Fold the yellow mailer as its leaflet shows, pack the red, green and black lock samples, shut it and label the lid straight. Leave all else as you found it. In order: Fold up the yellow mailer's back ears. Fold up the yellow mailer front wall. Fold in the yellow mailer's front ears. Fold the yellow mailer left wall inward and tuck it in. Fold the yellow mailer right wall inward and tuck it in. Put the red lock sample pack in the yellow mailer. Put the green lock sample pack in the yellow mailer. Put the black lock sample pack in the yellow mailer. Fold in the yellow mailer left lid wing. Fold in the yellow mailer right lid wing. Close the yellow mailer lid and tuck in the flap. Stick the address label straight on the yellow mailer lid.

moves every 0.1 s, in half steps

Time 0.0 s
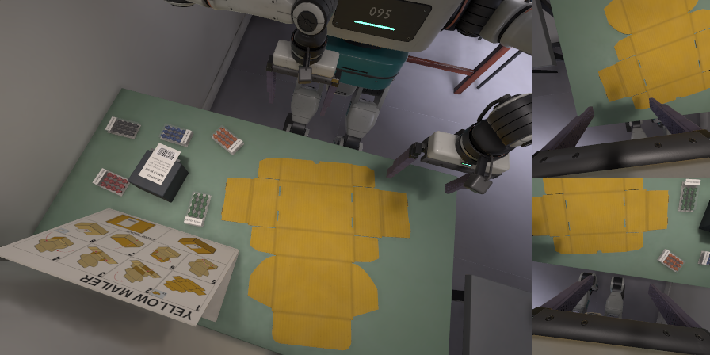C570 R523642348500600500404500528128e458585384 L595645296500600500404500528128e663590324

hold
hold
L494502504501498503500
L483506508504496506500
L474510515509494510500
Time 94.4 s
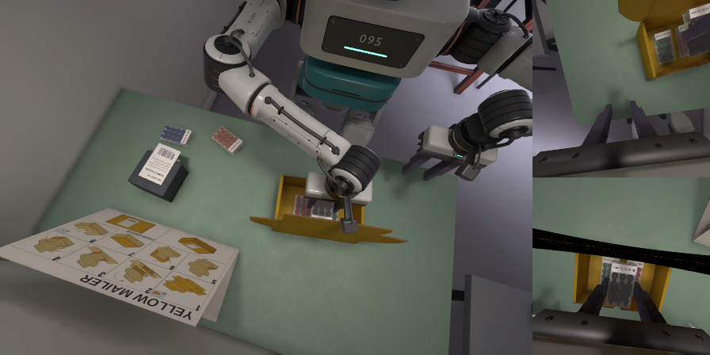C570 R539663284500600501401500515055e484593335 L599654304500600500404500529042e672603310

R500500500
hold
R500506500
R498536499
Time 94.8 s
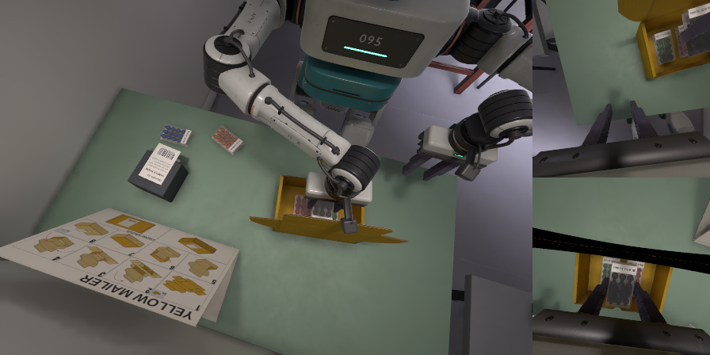C570 R539664284500600500401500515055e484593335 L599654304500600500404500529042e672603310

R498568499
R498572499
R500560500e499524497
R502544501
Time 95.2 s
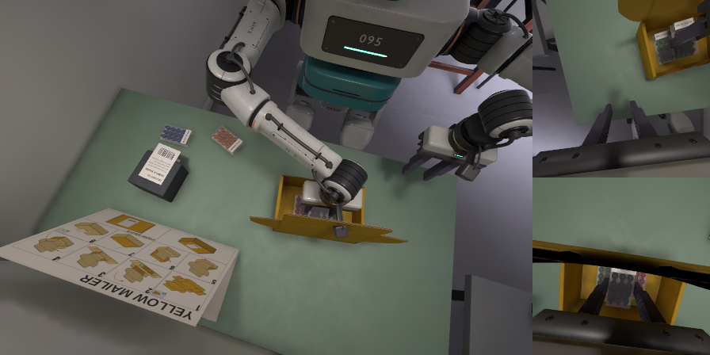C570 R539678284500600500401500515055e484600334 L599654304500600500404500529042e672603310

R500530500500500500514
R498516499
hold
hold
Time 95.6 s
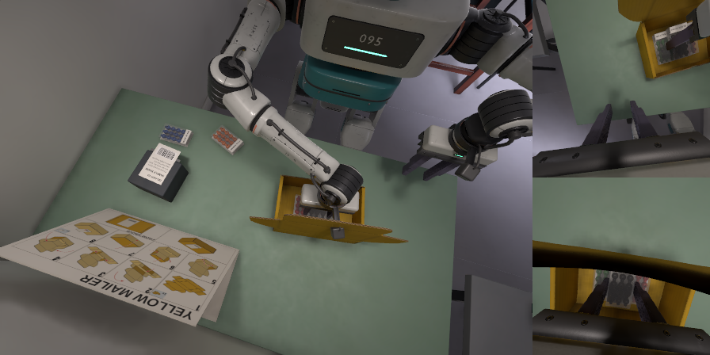C570 R539682284500600500401500515055e484602333 L599654304500600500404500529042e672603310

hold
hold
hold
hold
R500482500 L494500473500498504500
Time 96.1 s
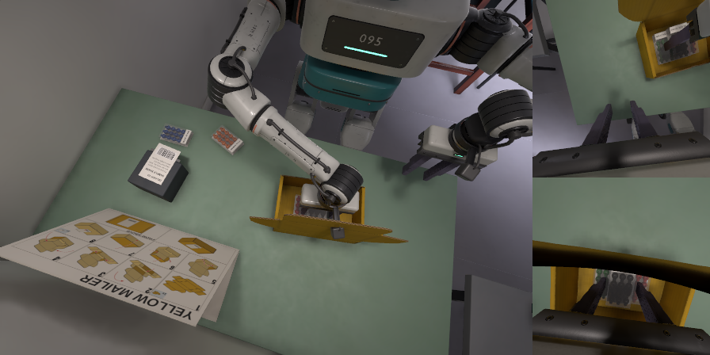C570 R539682284500600500401500515069e484602333 L599654303500600500404500529042e672603310

R500462500 L487502444500496511460
R500440500 L480504415501494518460
R497424501498494499521 L475504391499492522460
R489420504494466498500e478460517 L474504382499490522463
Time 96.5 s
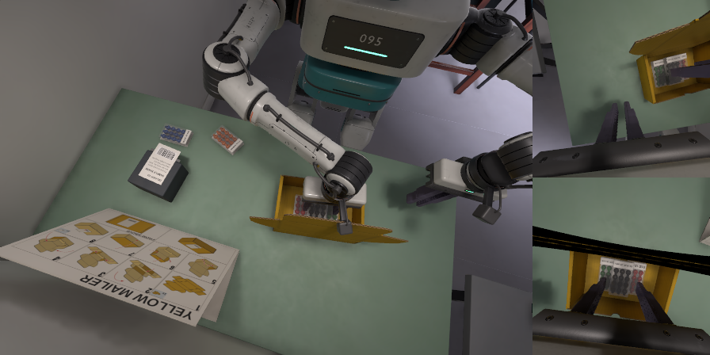C570 R539667284501600499400501510069e483596335 L594654283486599501404486524004e672606309

R477426508492434494500e458466526 L472504382499490522500
R457444514489418491500e431482538 L471504381499492523500
R439464522487410490500 L472504383499492523500
R426482525487408490500 L477502405498492519500
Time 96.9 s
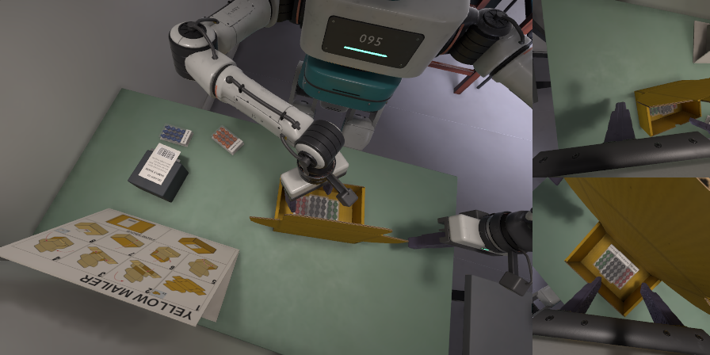C570 R528656288511599492415505448090e468592343 L589655257470595500406470517000e666609305

R424498526487408490500 L483504432498494514500
R426516525487406490500 L490502463e490498493
R433528524489410491500e444538550
R451532518490426493500e462528538
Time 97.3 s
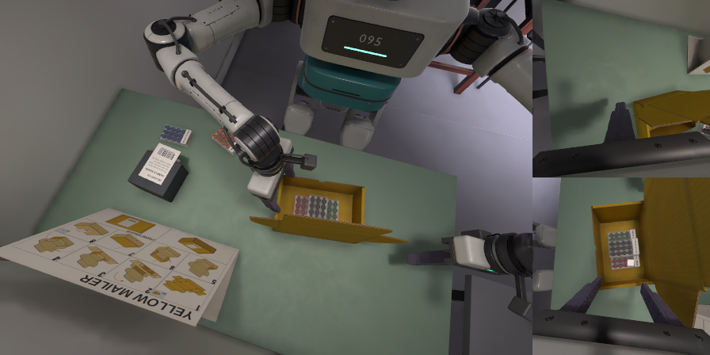C570 R512660293523597494467503406090e452601355 L587656251465594499407466516000e662610303

R469530511491448496500
R485520504496472498500
hold
hold
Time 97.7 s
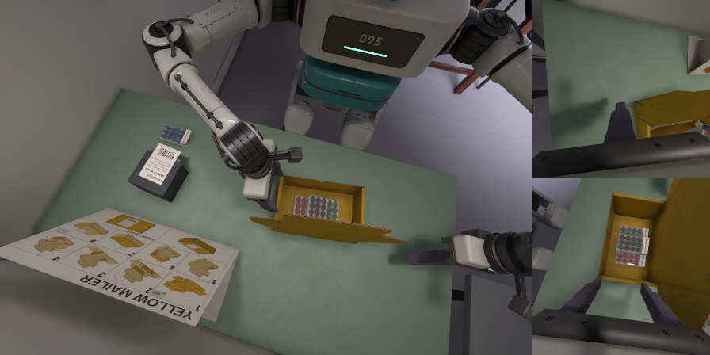C570 R509664294526597496485500401090e449604358 L587656251465594499407466516000e662610303

hold
R499514497500500500500
R501526494500498500500 L491500501
R502528496 L446500509500498500500
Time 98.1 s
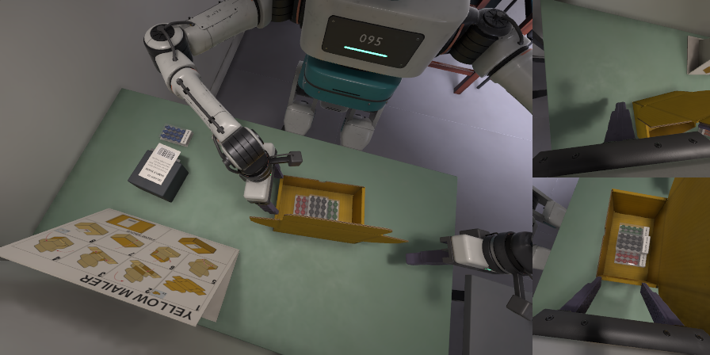C570 R510667294526597497486500401090e449605358 L585656251465594499407466515000e662610303

R501524498 L408500521
R500522500 L443500541496500498500
R500522500 L500500556493498497500
L514500563491498496500
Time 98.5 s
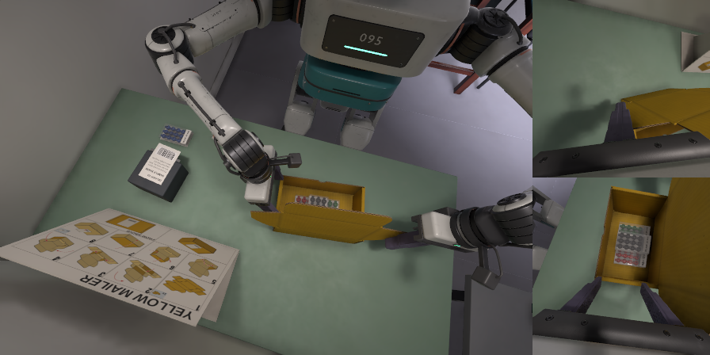C570 R510669293526596496486500401090e449607358 L576656261467594494406468515000e659610302

L495502563489498495500
L468502558487498494500
L451500549487498494500e477488488
L442500529487498494500e457482479
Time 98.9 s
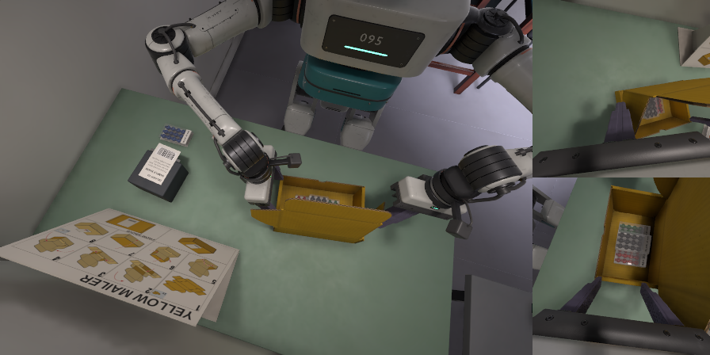C570 R510669293527596496486500401090e449607358 L569656273472594483405474516000e661609302

L443500510487498494500
L444500493487498494500
L442500484489500495500
R500522500 L445502470489500495500
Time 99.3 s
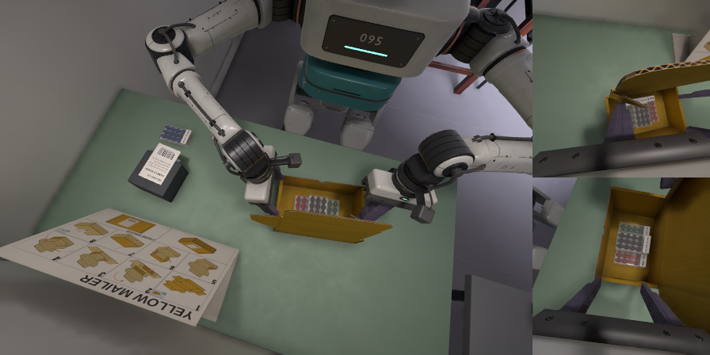C570 R510669293527596496486500401090e449607358 L557655271476593473403481517000e648606297

L456502461489498495500
L475502472
L490502487497500501500
hold
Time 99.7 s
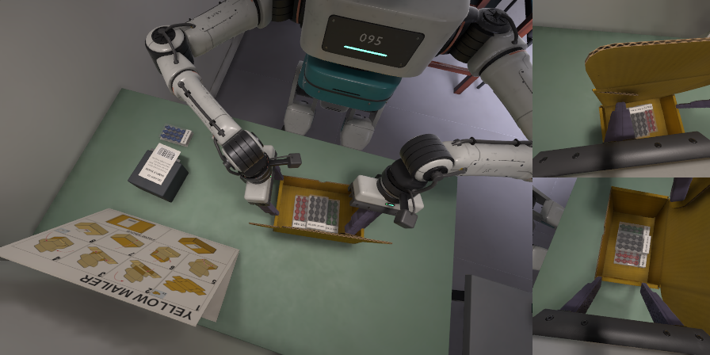C570 R510669293527596496486500401090e449607358 L553656267478593469403483517000e641605295

hold
hold
hold
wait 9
L506502502
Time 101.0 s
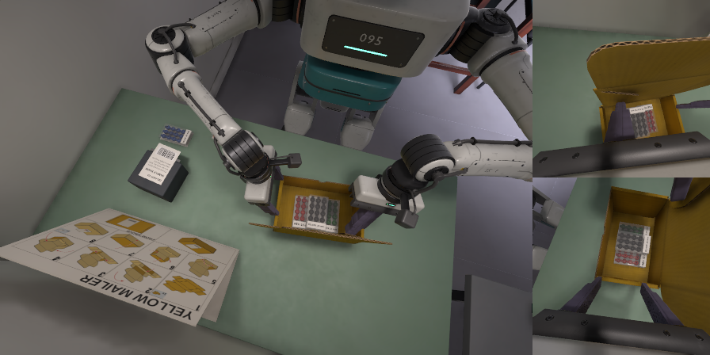C570 R510669293527596496486500401090e449607358 L553656267478592469403483517000e641605295

L529502530509502504500
L554502558517508505500
L566502565513528501500
R497518501501500503460 L563502562504552495500e576502530
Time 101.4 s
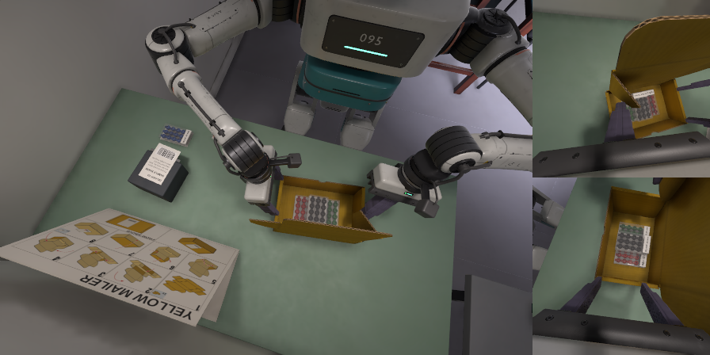C570 R510669293527596496486500401090e449607358 L563655277473594478406479525000e654607299

R495496502501500503460 L548506545497572492500e558502527
R487474501504506502460 L534508528492582492500e541508522
R468464499508534497500 L527510523491584492500e526508516
R444470498516562494460 L524512521489584491540e518508508
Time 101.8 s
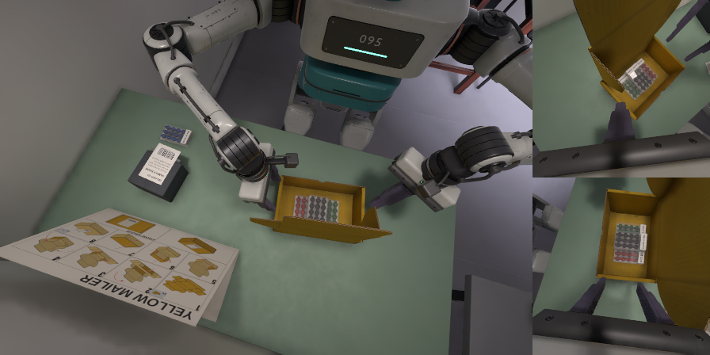C570 R506664293526596496475503403061e448605359 L571657285469595490435486575000e664609304

R434478496519574491460 L511518511488584493540e506508502
R434480491519576491460 L500526500488584493540
R439480480521576492460 L490528493488584493540
R448482465522576490460e503486497 L484524491488578493540
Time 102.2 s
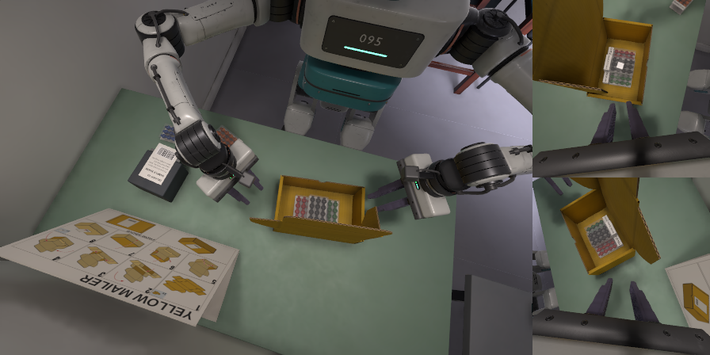C570 R492659291530595494427519435029e445603365 L572662285472596501493497600036e662611303

R463486449520574489471 L490516493493548495540
R474488439519574491500 L497506497496516498535
R483492434520576493500 L500500500498502499500
R487494434518572493500
